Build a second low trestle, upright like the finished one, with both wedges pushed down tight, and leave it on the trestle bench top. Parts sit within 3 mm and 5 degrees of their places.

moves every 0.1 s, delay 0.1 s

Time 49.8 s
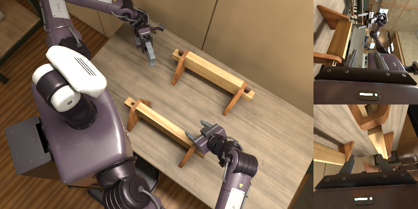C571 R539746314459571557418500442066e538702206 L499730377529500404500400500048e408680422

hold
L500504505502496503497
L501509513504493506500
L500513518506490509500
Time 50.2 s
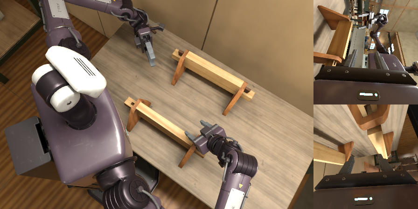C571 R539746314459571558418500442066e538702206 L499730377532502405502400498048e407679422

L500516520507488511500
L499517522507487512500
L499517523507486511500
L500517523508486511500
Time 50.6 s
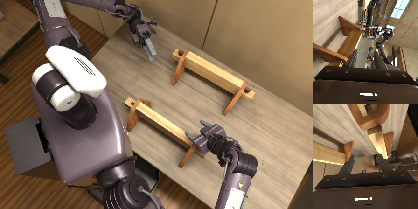C571 R539746314459571557418500442066e538702206 L499737387546517413519402491045e403674420

L500517523508487511500
L500517523507487512500
L499518524507487512500
L499517524508487511500
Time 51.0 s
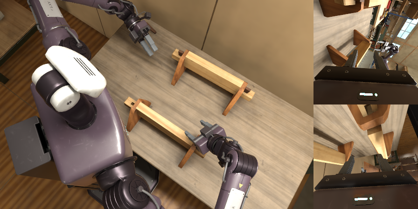C571 R539746314459571557418500442066e538702206 L499745398558535426538408486045e399670418

L498517524508487511500
L498517523508487512500
L498517523507486512500
L498516524507486511500
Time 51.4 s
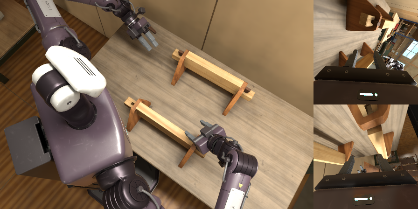C571 R539746314459571557418500442066e538702206 L499753409563553444556419486045e397668416

L497517524508487511500
L497517524508487511500
L497516524507487512500
L497516525507487512500
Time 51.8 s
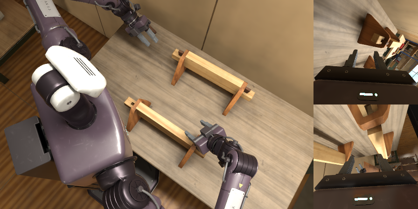C571 R539746314459571557418500442066e538702206 L498761420562569463572431491045e397668416

L496516525508487511500
L496515524508487511500
L496515523508487512500
L496516523508487512500
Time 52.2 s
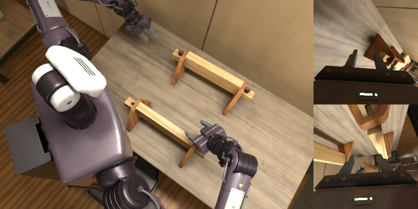C571 R539746314459571557418500442066e538702206 L496769431554583484584445500045e399670418

L495516524507487511500
L495515524507487511500
L495514524508487512500
L495514524508487512500
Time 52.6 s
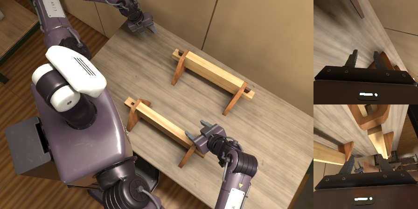C571 R539746314459571557418500442066e538702206 L495776443540592502591460512045e404675420

L495514523508487511500
L494514523507487511500
L494514523507486512500
L494514523508487512500
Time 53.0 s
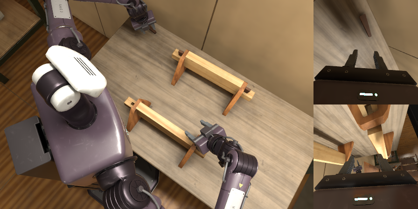C571 R539746314459571557418500442066e538702206 L492783454521596519593474527045e413683423

L494514523508487511500e533517504
L494513523508487511500e535518502
L494512523508487511500
L492514521507487512500
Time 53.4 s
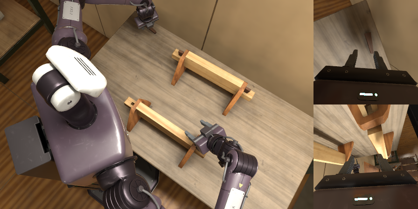C571 R539746314459571557418500442066e538702206 L490789465499595532589486544045e426691425

L494512522508487512500
L494512521508487512500
L494512520507487511500
L495509516506489509500
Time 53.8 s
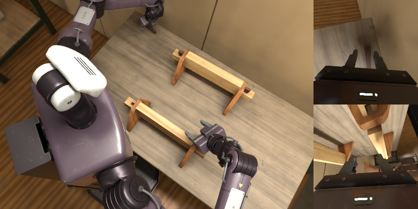C571 R539746314459571557418500442066e538702206 L487795475475588539580496560045e443700422

L496506512505492507500
L496503506503496504500
hold
hold
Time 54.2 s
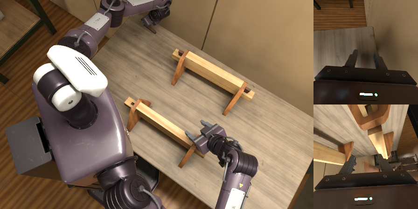C571 R539746314459571557418500442066e537701206 L486799481460582541572500570045e458705417

hold
hold
hold
L500499498
hold
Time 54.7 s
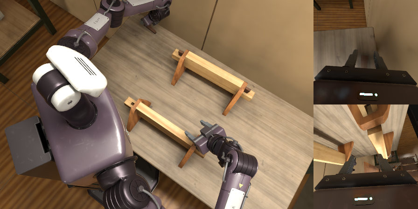C571 R539746314459571557418500442066e537702206 L486799481460582541572500569045e458705417

L499498498
hold
hold
hold
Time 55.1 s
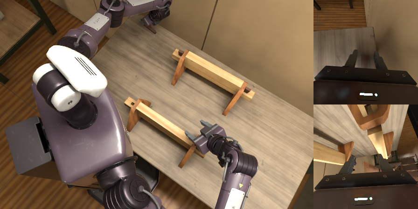C571 R539746314459571557418500442066e537701206 L486799480460582541572500569045e458705417

L499512498
L499523498500499500460
L499516498500499500460
L500504498501500500460
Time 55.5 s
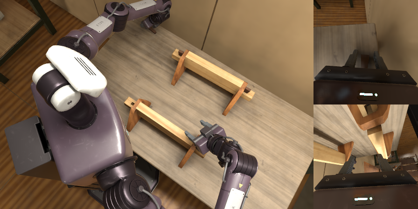C571 R539746314459571557418500442066e537702206 L486805480460582541571500570045e461708414

hold
L498498498500500500470
hold
hold
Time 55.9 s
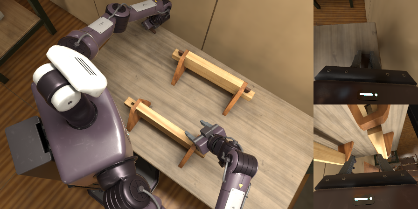C571 R539746314459571557418500442066e537701206 L486806480460582541571500570023e462709414

hold
L499498499
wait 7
L498489497500501499500
L499481495500502499500
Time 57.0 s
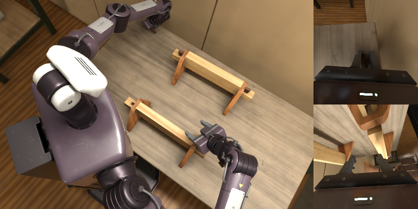C571 R539746314459571557418500442066e537701206 L486806480460582541571500570023e462709413

L499480488500507500500
L501483479500512500500
L501484473500516500500
L502484470500518501500
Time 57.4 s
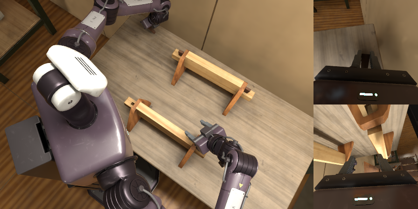C571 R539746314459571557418500442066e537701206 L486798476465582545579499562023e450703420

L503485469500518500500
L504486469500518500500
L505487469500518500500
L505488470499519500500
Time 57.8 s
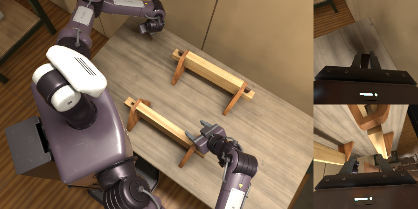C571 R539746314459571557418500442066e538702206 L488792463479582554593499538023e437698423

L505489470499519500500
L506489470500518500500
L507490470500518500500
L508491470500518500500
